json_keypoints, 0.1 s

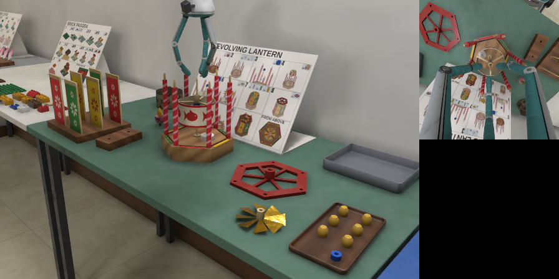R 598 -281 230, 1 1 -100, 28 96 2, 37, tips 0 -25 199, 22 13 199, -22 12 199. Base. Camera -277 -891 448, 78 51 -36, 55 -84 1
{"arm": {"points": [597.2, -283.2, 350.4, 589.7, -309.1, 229.9, 605.9, -253.9, 230.8], "thumb": [0.0, -25.0, 199.0], "index": [21.7, 12.9, 199.3], "middle": [-21.9, 12.4, 199.2]}, "base": [0.0, 0.0, 0.000]}

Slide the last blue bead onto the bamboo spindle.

{"arm": {"points": [570.2, -329.0, 364.0, 561.1, -354.2, 243.5, 580.6, -300.2, 244.5], "thumb": [0.0, -25.1, 198.9], "index": [21.8, 12.8, 199.3], "middle": [-22.0, 12.4, 199.1]}, "base": [0.0, 0.1, 0.000]}
